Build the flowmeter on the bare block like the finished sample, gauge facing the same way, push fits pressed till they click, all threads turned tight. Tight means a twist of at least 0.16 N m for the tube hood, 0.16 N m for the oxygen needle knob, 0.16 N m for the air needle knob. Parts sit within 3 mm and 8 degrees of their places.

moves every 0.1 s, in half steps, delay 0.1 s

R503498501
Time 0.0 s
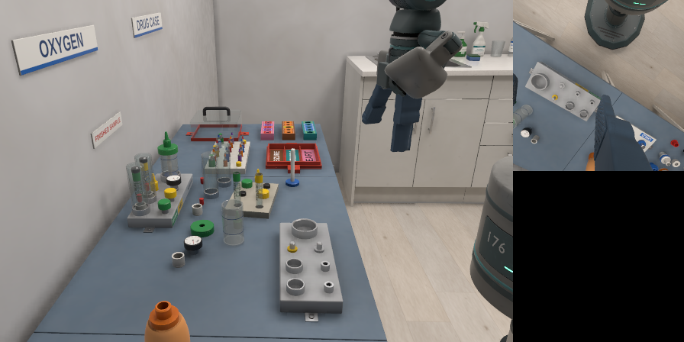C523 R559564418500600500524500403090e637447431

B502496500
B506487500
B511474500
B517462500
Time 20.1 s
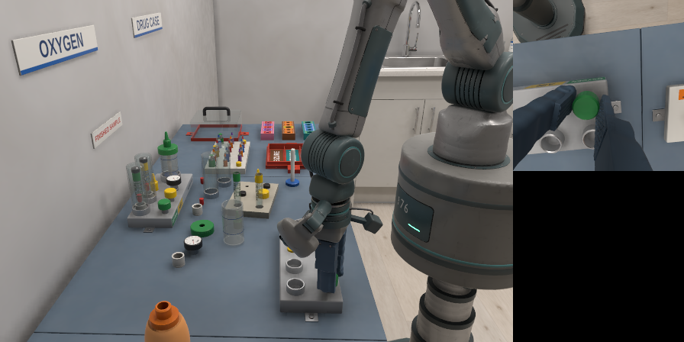C523 R529627405501600499446500416030e562477432

R494496520503624501500
R496496521503624501500
R501496523503624501500
R505496522504618498500
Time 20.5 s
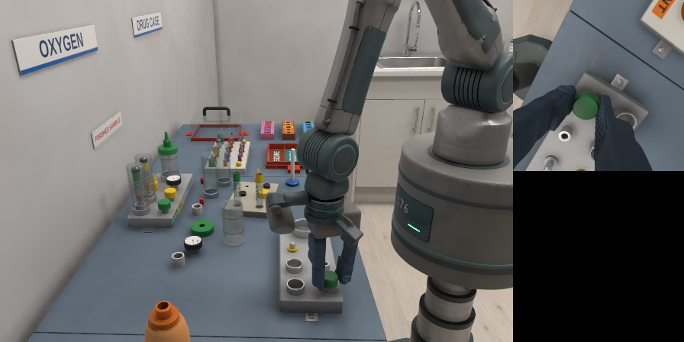C523 R527627407500600498401500489030e562477434

R507496521504608498500
R506496515502572499500
R504496509502532499500
hold
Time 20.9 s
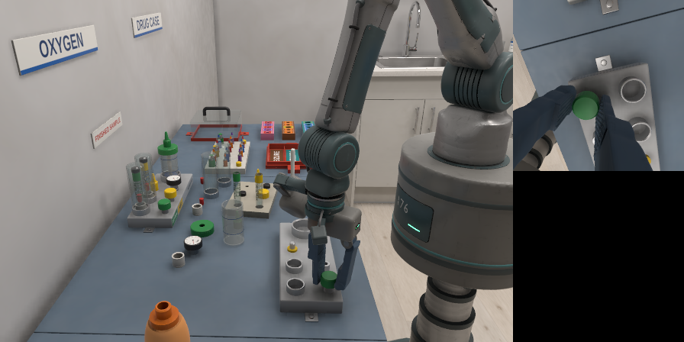C523 R527627410500600499418500557030e561476435

hold
R501498502500500500500
hold
hold
hold
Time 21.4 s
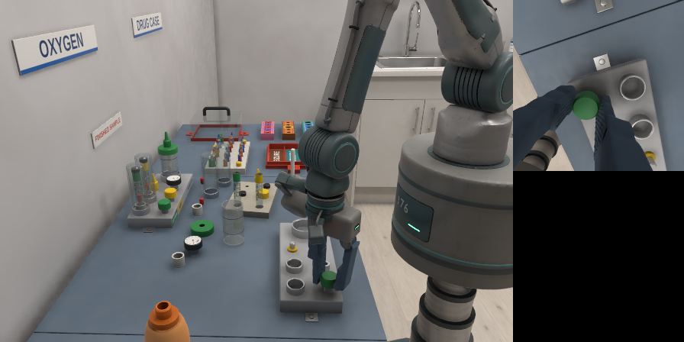C523 R528627410500600499420500560030e561476435

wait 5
R501498502500500500510
hold
hold
hold
R500496500500480500500
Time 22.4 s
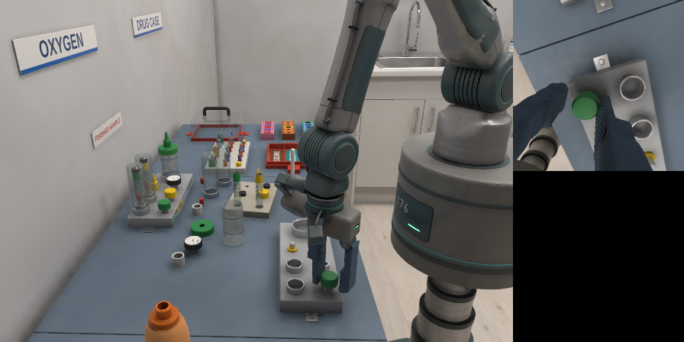C523 R527627410500600499420500560040e561477435

R495496498500438500500
R493496494500402500500
R495498489500386500500
R502498484498380501500
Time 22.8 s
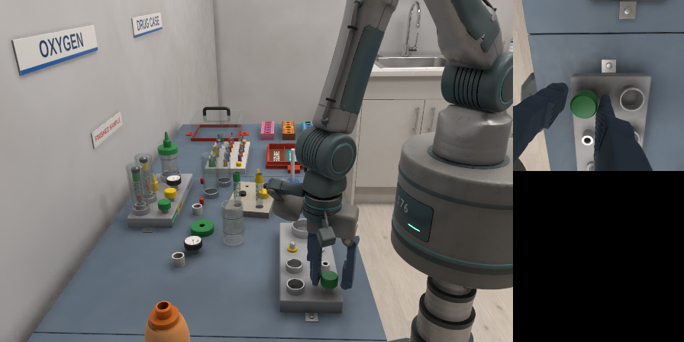C523 R526627409500600500403500524040e561477434

R505498482498378501500
R511496484500378500500
R514496487500378500500
R518498490499380498500
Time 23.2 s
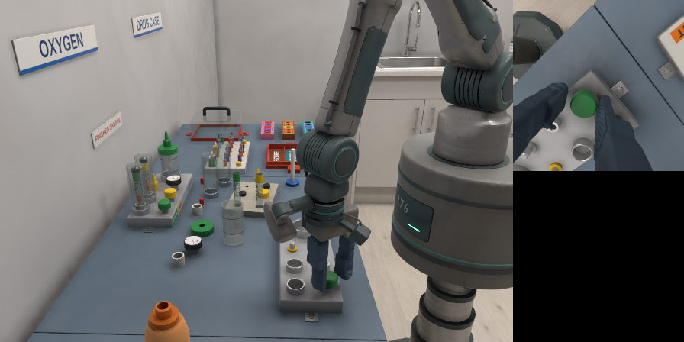C523 R527627406500600500419500441040e562478432

R519498494497380499500
R519498498497380499500
R520496502500378500500
R520496506500378500500
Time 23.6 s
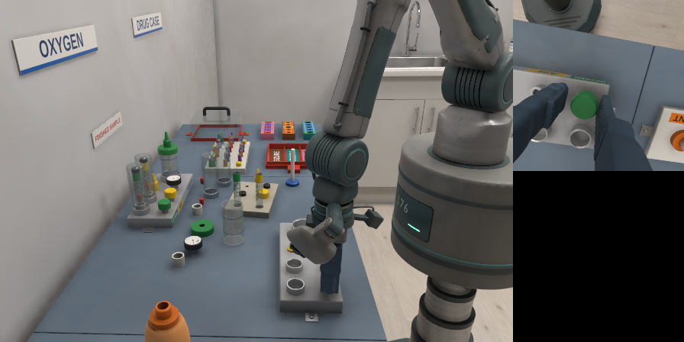C523 R531627404501600500494500400040e564477431

R519498509499378498500
R515498515499380498500
R514498518499380498500
R511498519499378498500
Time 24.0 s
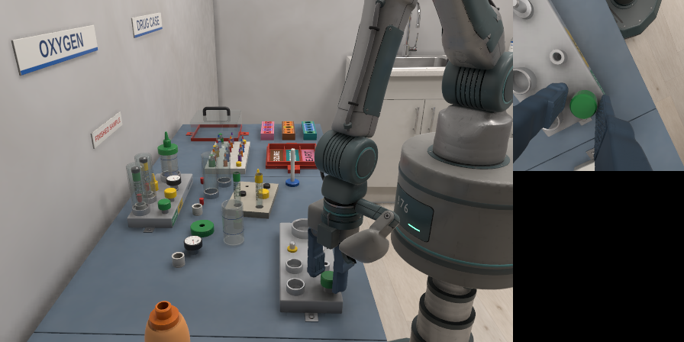C523 R534627405500600501573500432040e565476431

R504496520500378500500
R501496522500378500500
R499498522500378500500
R495498518499382498500
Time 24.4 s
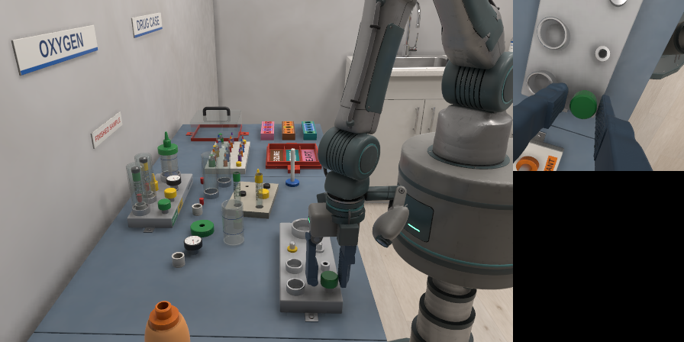C523 R535627409500600501599500513040e565475432

R490498513499390498500
R489498509500414500487
R493498505500454500500
hold
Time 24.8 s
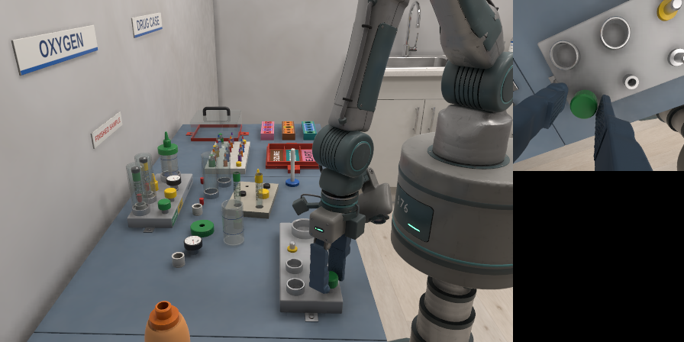C523 R533627412500600500562500578040e564475434

hold
R505496502500520500500
R510496498500560500500
R510496493501594502500
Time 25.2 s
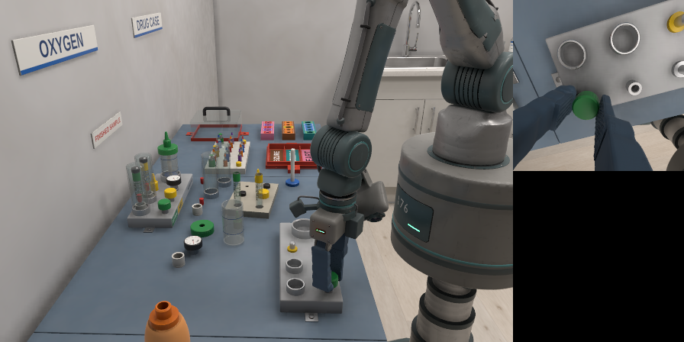C523 R533627411500600500561500580030e564475434

R511496491501614502500
R508496488500622500500
R505496487498624501500
R501498487498624501500
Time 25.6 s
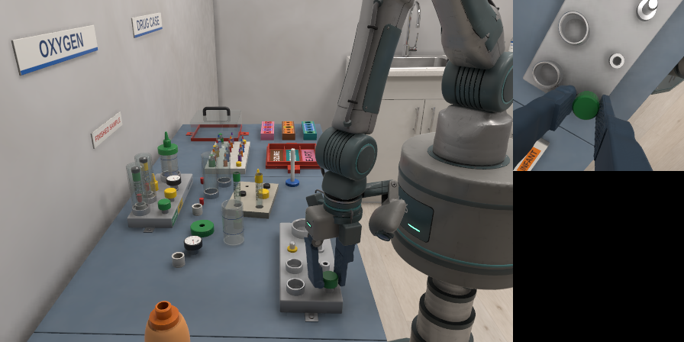C523 R534627409500600501599500516030e565475432

R497498488498624501500
R493498490499622503500
R490498491501622502500
R487498495501624502500
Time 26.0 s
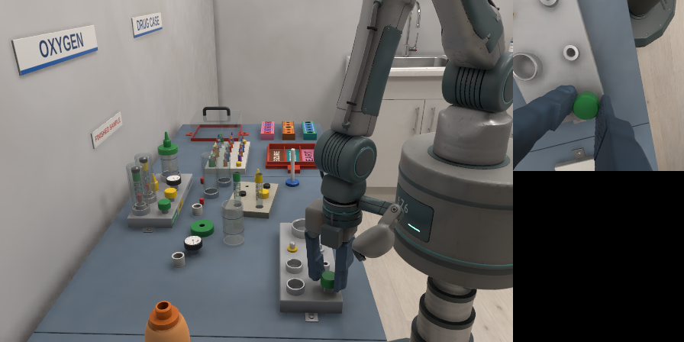C523 R534627406501600501575500434030e565476431

R486498497501624502500
R484498503501622502500
R485498506501622502500
R485498511501622502500
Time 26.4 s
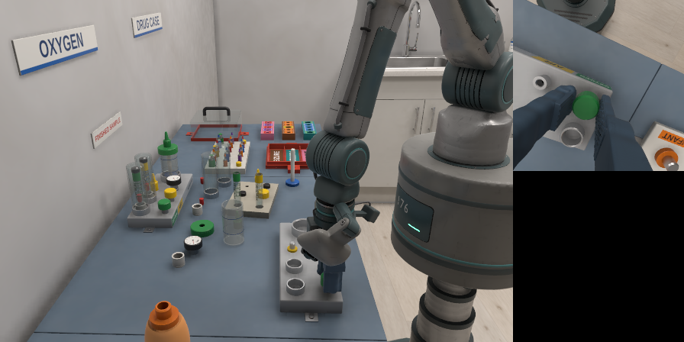C523 R531627404502600500496500400030e563477431

R487498515503622501500
R489498516503622501500
R493498518503622501500
R496498521503622501500
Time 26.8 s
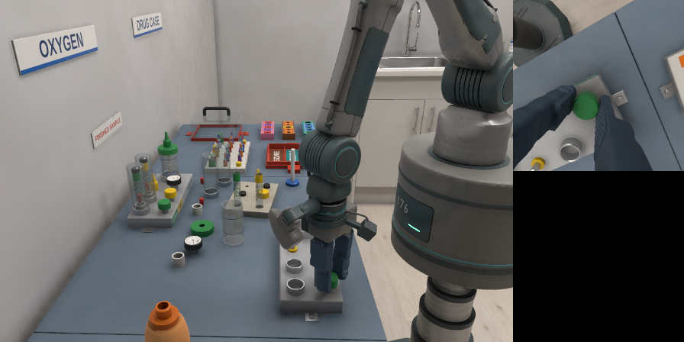C523 R528627406501600499420500440030e562477433

R499498522504622500500
R503498523504620500500
R507498521502612499500
R507498516502588499500
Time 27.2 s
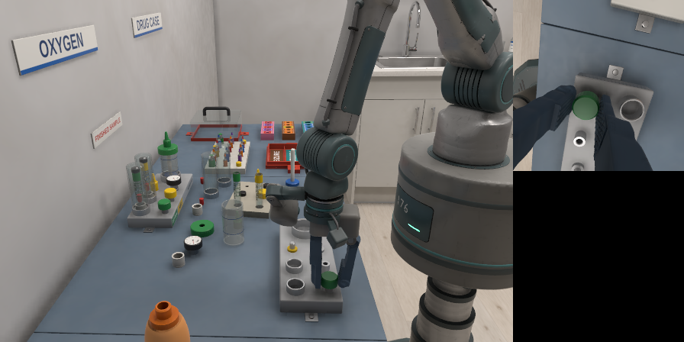C523 R527627409500600499403500524030e561477434

R505496511502546499500
hold
hold
R501498502500500500500
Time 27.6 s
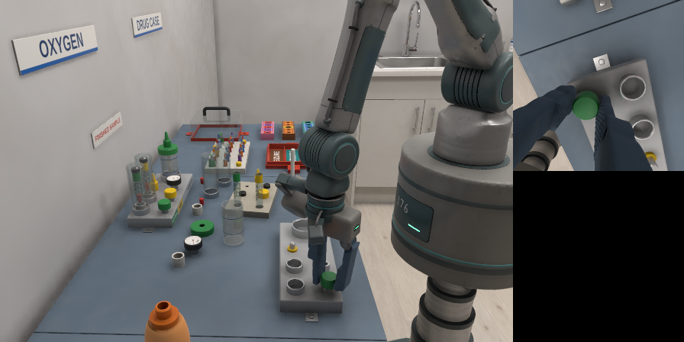C523 R527627410500600499420500560030e561477435

hold
hold
hold
R501498502500500500510
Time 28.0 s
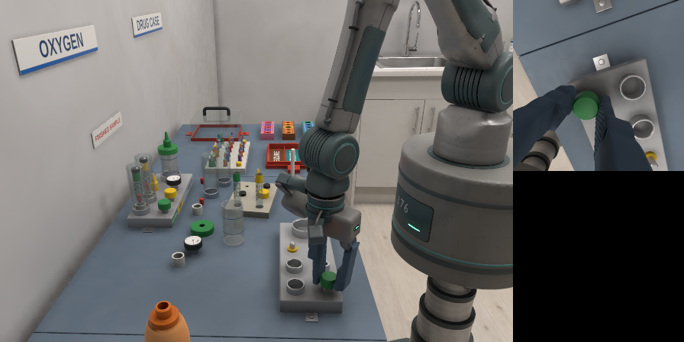C523 R528627410500600499420500561030e561477435

hold
hold
hold
R502496504500498500500
R498496501500468500500
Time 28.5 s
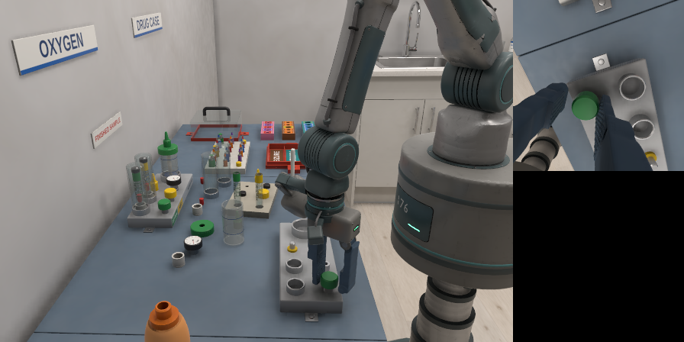C523 R527627410500600499420500561040e561477435

R495496498500426500500
R492498492500398500500
R496498486500388500500
R502498484500386500500
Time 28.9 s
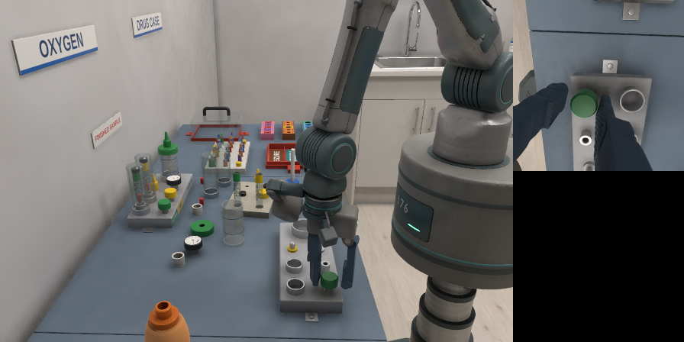C523 R526627409500600499402500520040e561477434

R506496484500386500500
R509496485498386501500
R514498487498386501500
R516498491499384498500
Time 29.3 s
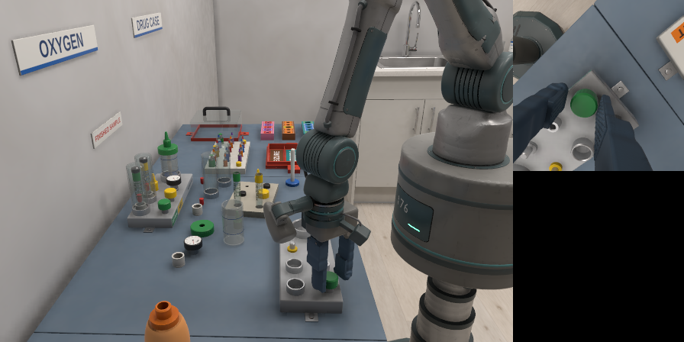C523 R527627406500600500419500442040e562478432

R517498495499384498500
R518496496497386499500
R522496501498386501500
R519496505500386500500
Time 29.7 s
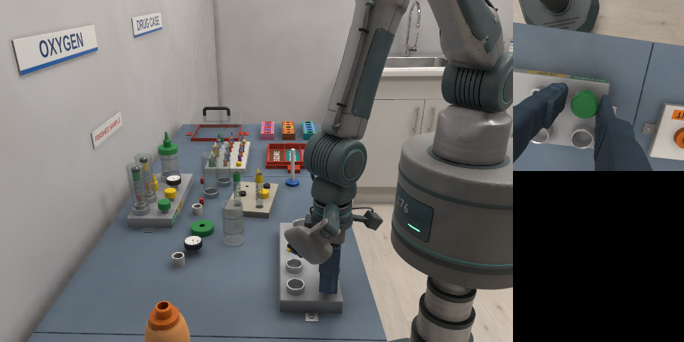C523 R530627404501600500489500401040e563477431

R519498509500386500500
R516498512499384498500
R515498515499384498500
R510498518499386498500
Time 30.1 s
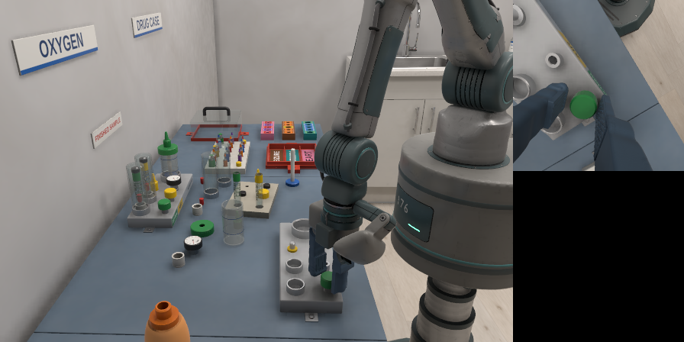C523 R534627405500600501566500425040e565476431

R506498519500386500500
R504498520500386500500
R503498521500384500500
R498496520499384498500
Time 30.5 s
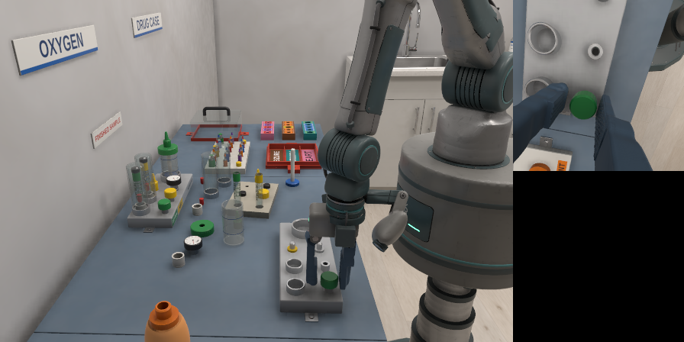C523 R535627408500600501600500499040e565475432

R493496518499386498500
R489498514500390500500
R486498508500398500487
R491498504500428500500
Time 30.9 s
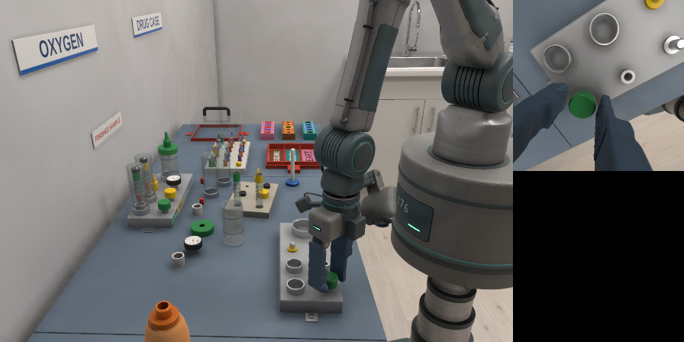C523 R534627412500600500569500572040e564475434

R497498503500468500500
hold
hold
R502496505
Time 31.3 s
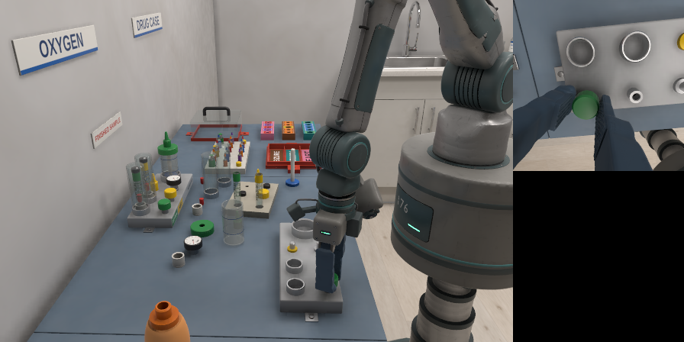C523 R532627412500600500542500591031e563475434

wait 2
R507496501500542500500
R512496497500582500500
R513496494500606500500
R511496491500614500500
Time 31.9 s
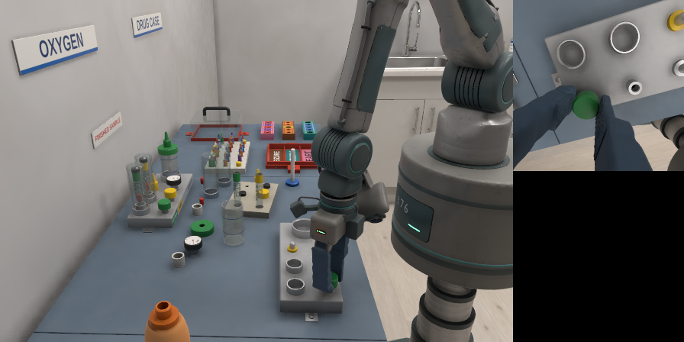C523 R533627411500600501565500576031e564475434

R509496490500618500500
R506496489498620501500
R501496488498618501500
R498496490499618503500
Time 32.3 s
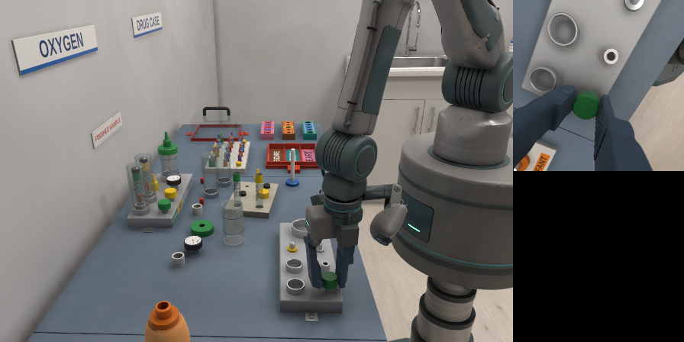C523 R535627408500600501600500503031e565476432

R496496491501618502500
R492496492501620502500
R489496494501620502500
R488496497501618502500
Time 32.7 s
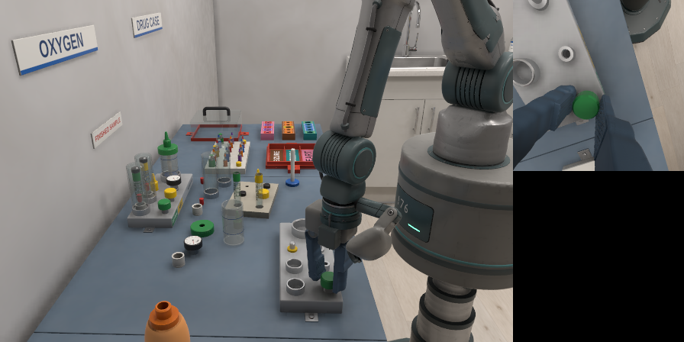C523 R533627405501600500568500427030e564476431

R487496501501618502500
R486496504501618502500
R486496508503618501500
R487496510503618501500
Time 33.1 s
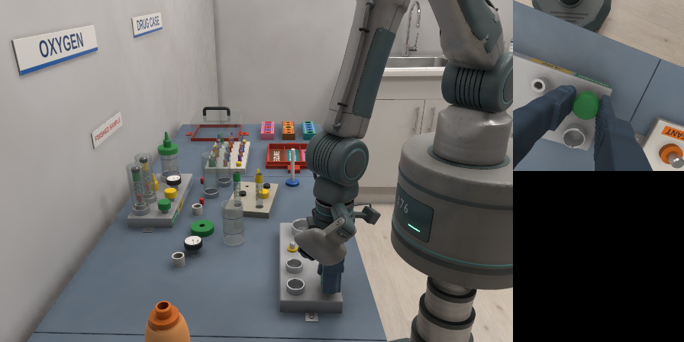C523 R530627404501600499490499400030e563477431

R489496514503618501500
R492496517503618501500
R493496518503618501500
R495496519502616499500
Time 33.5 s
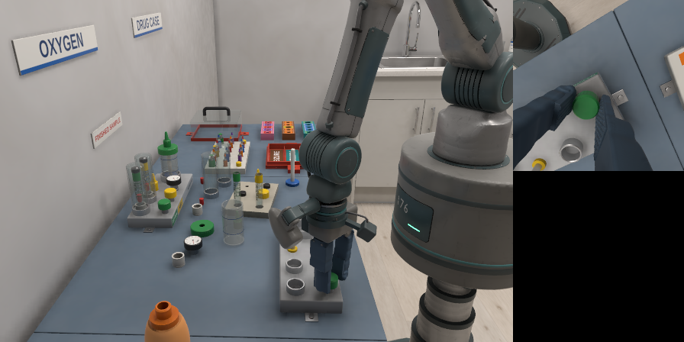C523 R528627406500600499419499441030e562478433

R501498517502604499500
R503498516502590499505
R504498514502570499500
R505498511500556500500
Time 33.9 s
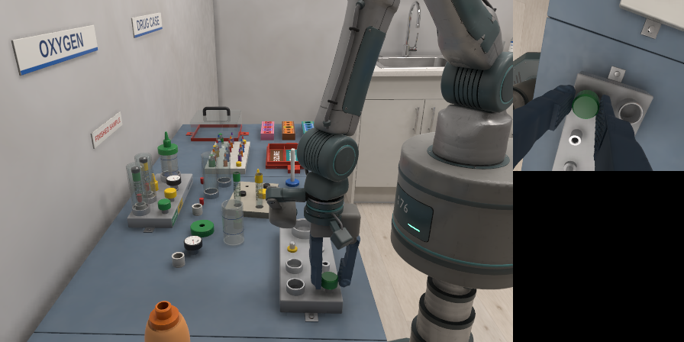C523 R527627409500600499401500510031e561477434

R506498508500544500500
R505498507499534498500
R502498504501522497500
hold
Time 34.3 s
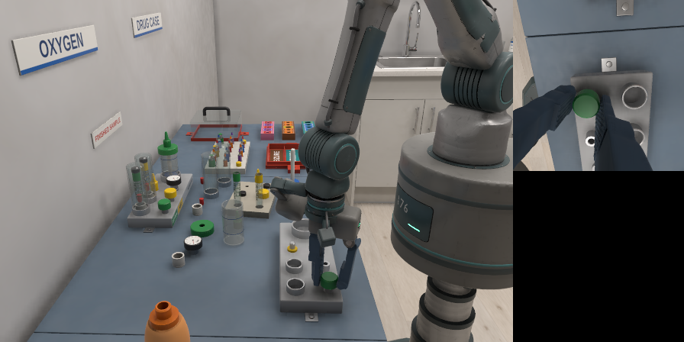C523 R527627410499600499409500541031e561477434

R501496502500504500500
hold
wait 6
R500494500500502500511
hold
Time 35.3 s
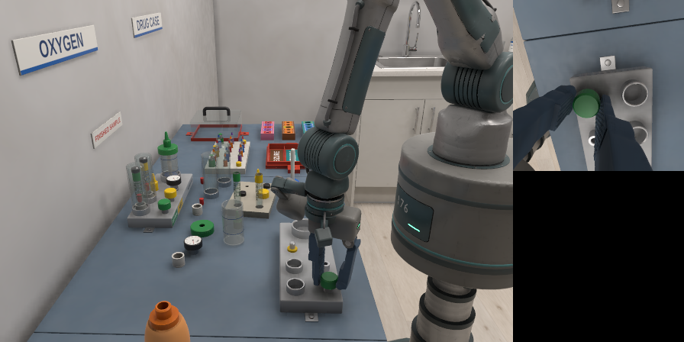C523 R527627410500600500411500545030e561477434

hold
hold
R502498504
R500496504
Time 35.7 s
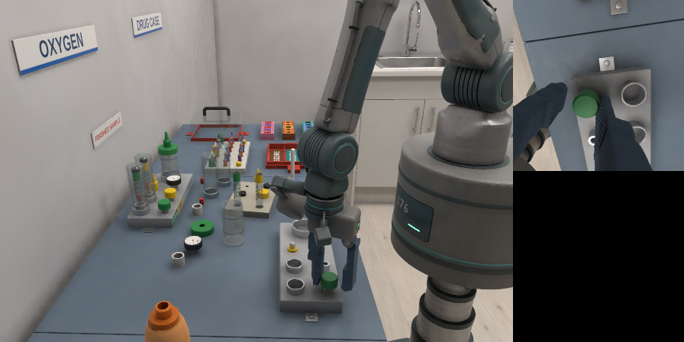C523 R527627410500600500411500545041e561477434

R498496505
hold
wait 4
R503498503
hold
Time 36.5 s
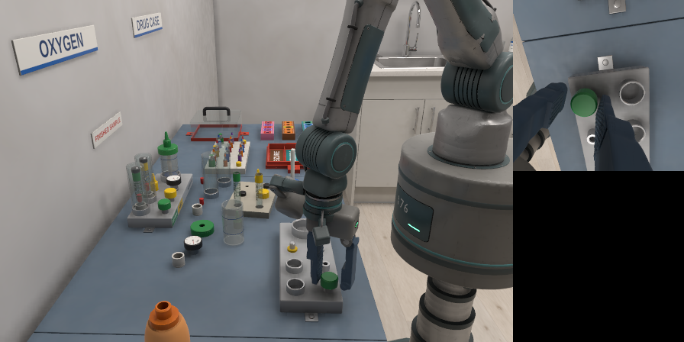C523 R527627410500600500411500545041e561477435

hold
R501498502
hold
R501494502
R500468509500496500500
R499442518500486500500
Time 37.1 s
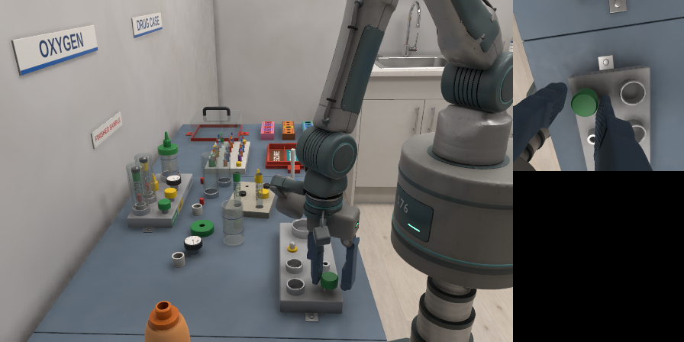C523 R527627411500600500411500545041e561477435

R492428543498468501500
R488432567498450501500
R481444587500434500500
R478456595502426499500
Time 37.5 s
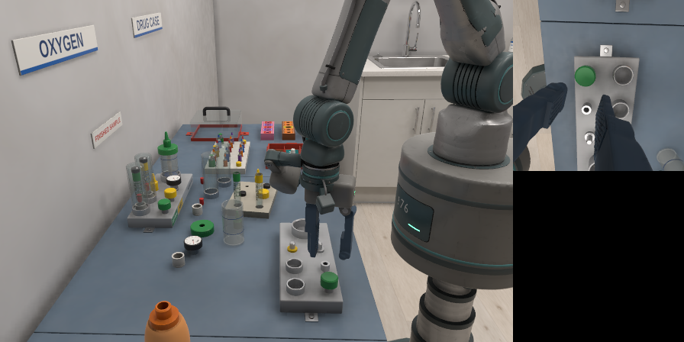C523 R525614418500600499403500525041e567467444

R478468599502422499500
R481474600500422500503
R481478600500422500500
R480482598500424500500
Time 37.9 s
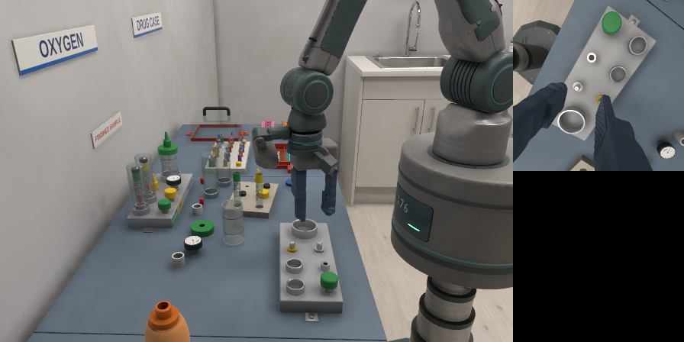C523 R521607438500600499404500471043e569462457

R480486598503424501500
R480488598503422501500
R481490600500420500500
R479494601500420500500
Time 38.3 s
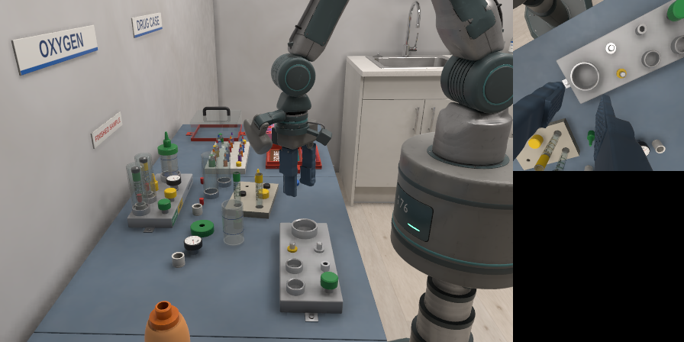C523 R516604459500600499434500425044e569460468

R479494601501422502500
R478494599503422501500
R480496598503422501500
R479498597502422499500
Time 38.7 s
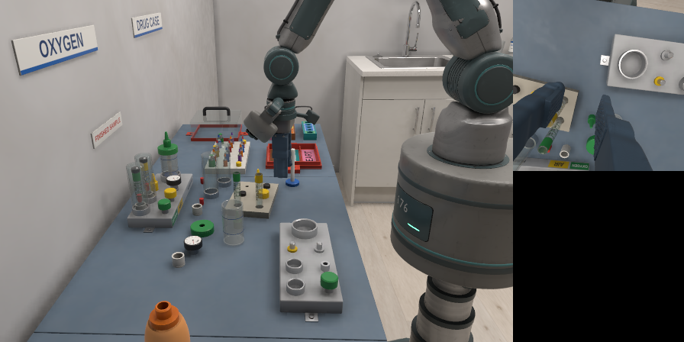C523 R511602480500600499485499401044e567461479

R480500594500426500500
R481508587501430502500
R486528574503440501500
R488550558503452501500
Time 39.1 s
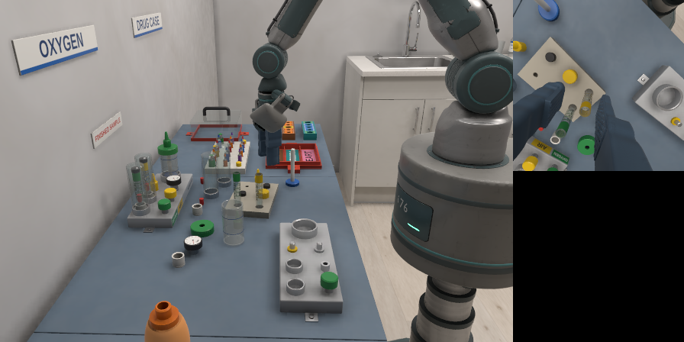C523 R507603500500600499538499408044e564463489

R492576536502470499500
R498588520502482499500
R501578508
R503556501501498502500
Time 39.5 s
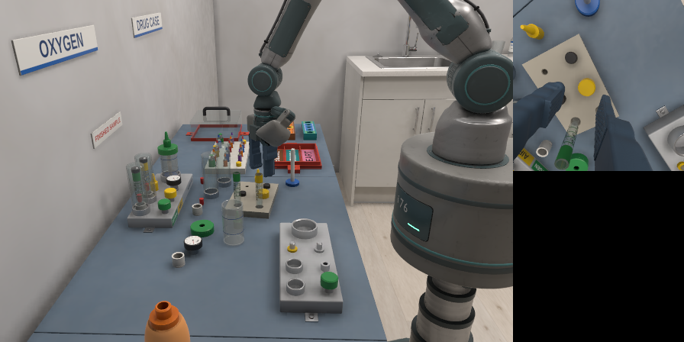C523 R505618509501600500560499420044e553473496

R504528498
R504508498501500502500
hold
hold
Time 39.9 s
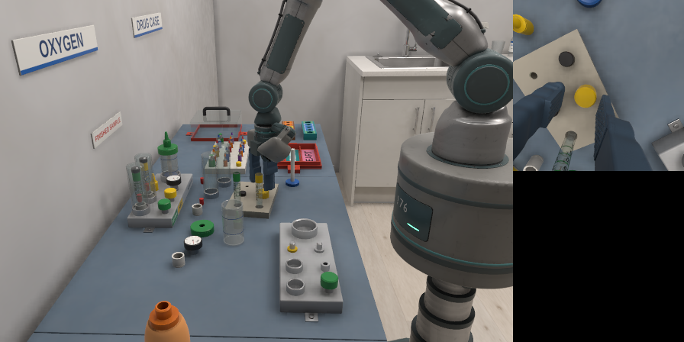C523 R505626509501600500561500421044e549478497

hold
hold
R501496497
R500496496
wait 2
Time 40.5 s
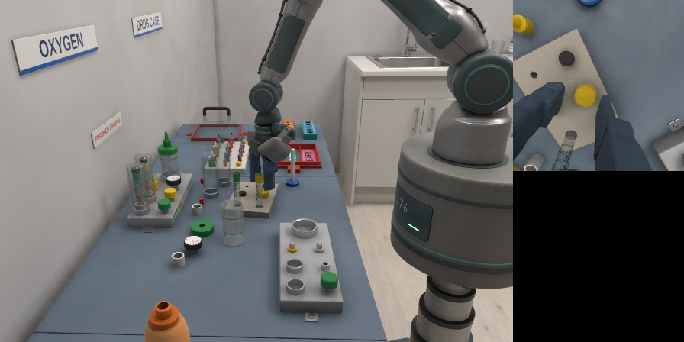C523 R505626509501600500561500421044e549478497

hold
R501516497
R501532497498500501497
R499538498
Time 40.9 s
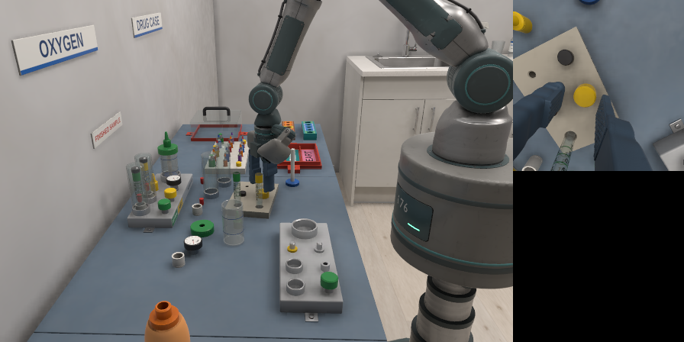C523 R504628509501600500561500421044e548479497

R499528503501500502494
R499516503
R499502503
hold
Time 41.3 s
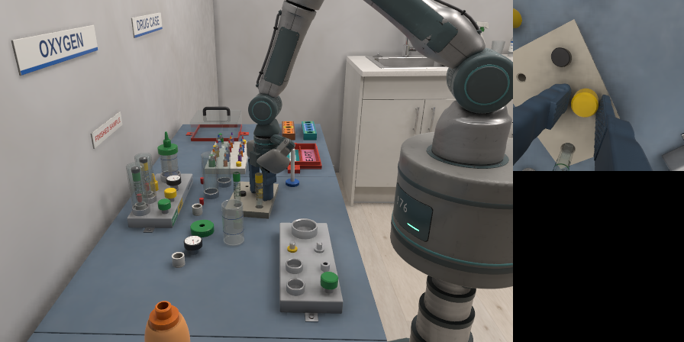C523 R504634509500600500561500421037e544483498

R502496499500500500490
hold
hold
R502498499
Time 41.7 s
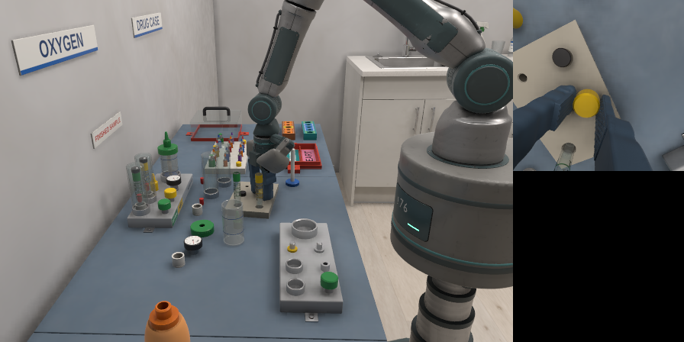C523 R504633510500600500561500421030e544483498

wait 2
R502464499
R502428499
R502398499
R505390496500498500500
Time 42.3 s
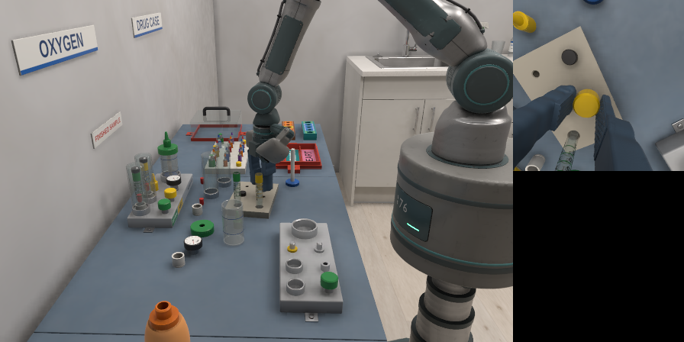C523 R504624510500600500561500421030e548479497

R506394489500492500500
R509408476499480498500
R517436453499462498500
R524460435499446498500
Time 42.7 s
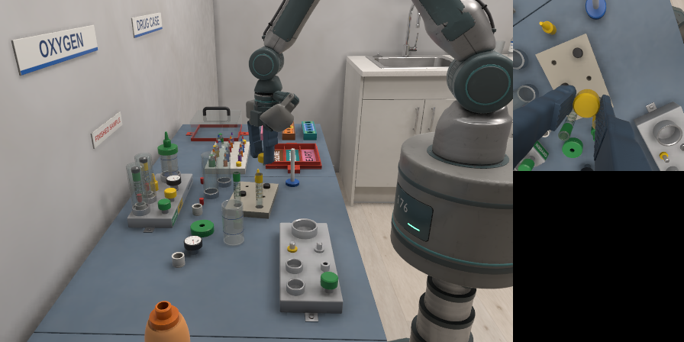C523 R505604506500600500569500428030e562466493

R531482417500432500500
R533494407500424500500
R536500403500420500500
R536502403497418499500
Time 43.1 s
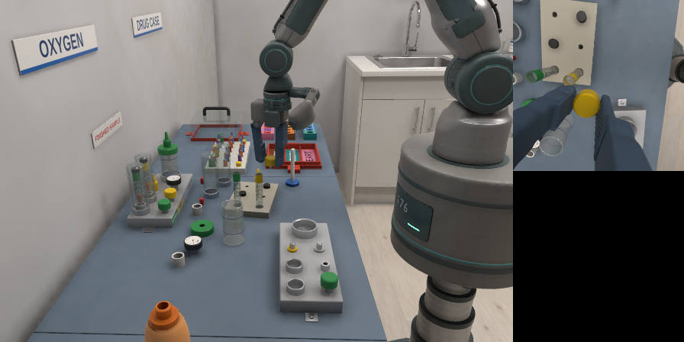C523 R511601489500600501595501470030e568461484

R536502403497418499500
R534504402497418499500
R535506402497418499500
R536510403497418499500
